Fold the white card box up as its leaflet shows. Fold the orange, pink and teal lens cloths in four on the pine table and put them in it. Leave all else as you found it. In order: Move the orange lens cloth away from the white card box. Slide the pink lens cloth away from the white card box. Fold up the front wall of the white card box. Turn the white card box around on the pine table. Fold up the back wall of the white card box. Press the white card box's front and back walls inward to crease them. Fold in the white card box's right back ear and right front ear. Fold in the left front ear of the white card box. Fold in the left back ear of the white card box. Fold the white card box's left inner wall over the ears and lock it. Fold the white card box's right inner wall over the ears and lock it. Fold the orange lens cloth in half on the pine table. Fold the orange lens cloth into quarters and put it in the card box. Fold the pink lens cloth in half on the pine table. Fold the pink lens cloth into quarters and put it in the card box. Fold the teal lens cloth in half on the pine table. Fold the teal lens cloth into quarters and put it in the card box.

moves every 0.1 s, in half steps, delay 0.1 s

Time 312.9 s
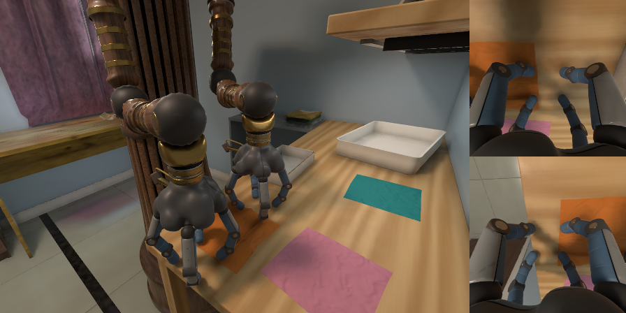C523 R479589329499600499600501508073t500455679i547499678m499547678r454500679e420525415 L515589371501600501492499600071t500544679i547501678m499453678r454500679e489516472

R503504507t500505500i496501501m501496501r505500500 L496504502t500495500i496499500m501503501r504500500
R503504507t500505500i497501501m501496501r505500500 L496504500t500495500i496499500m501503501r504500500
R501504508t500505500i496501500m501495500r505500500 Lt500495500i496500500m501504500r504500500
R501504508t500505500i496501500m501495500r505500500 L496504502t500495500i496500501m501504501r504500501
R501504508t500505500i496501500m501496500r505500500 L496504500t500495500i496500501m501504501r504500500
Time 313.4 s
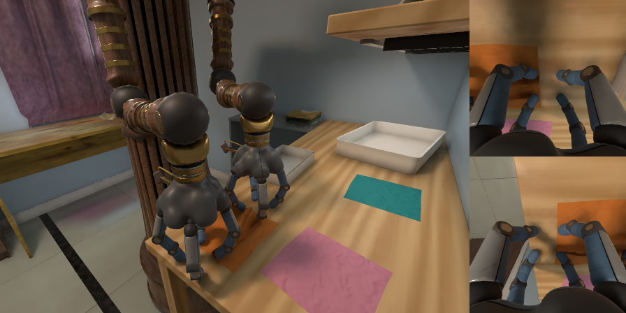C523 R480589330499600499600501508057t500463679i541499678m499539678r461500679e420525416 L514589370501600501492499600057t500536679i541501678m499459678r459500679e489516471

R503504507t500505500i497501501m501496501r505500500 L496504500t500495500i496499501m501504501r505500500
Rt500505500i497501501m501497501r505500500 L498504501t500495500i495499500m501504500r506500500
R502504506t500505500i497501501m501497501r505500500 L498504501t500495500i495498500m501504500r505500500
R501504508t500505500i496501501m501496501r505500500 L497504499t500495500i495499500m501504500r505500500
R501504508t500505500i496501501m501496501r505500500 L497504499t500495500i496499501m501504501r506500500
